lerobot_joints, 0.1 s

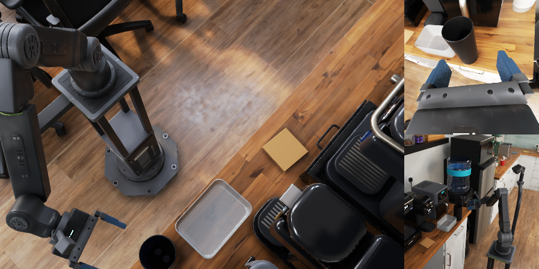R joints 53 25 115 -96 -61 -134, 411 -279 140, 85 32 -43, 35 -94 -1, 94. Camera 585 -171 966, -23 25 -94, 74 67 0
{"j1.pos": 53.4, "j2.pos": 24.7, "j3.pos": 115.2, "j4.pos": -95.7, "j5.pos": -60.9, "j6.pos": -134.4, "grip.pos": 100}

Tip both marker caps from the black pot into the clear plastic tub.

{"j1.pos": 54.5, "j2.pos": 31.9, "j3.pos": 107.8, "j4.pos": -101.6, "j5.pos": -69.6, "j6.pos": -135.7, "grip.pos": 100}
